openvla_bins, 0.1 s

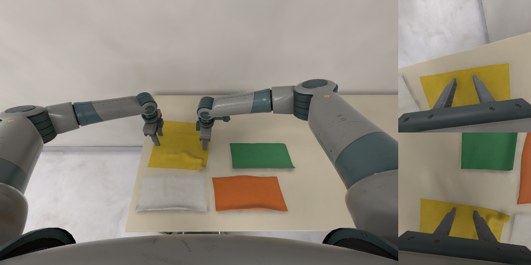R 32 54 850, 0 57 82, -11 82 -57, 52. L -210 34 863, 0 57 82, 11 -82 57, 51. Base. Head 0 55. Camera 1560, 0 -57 -82

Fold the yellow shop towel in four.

128 128 128 128 128 128 104 128 128 129 128 128 128 101 128 128 128 128 128
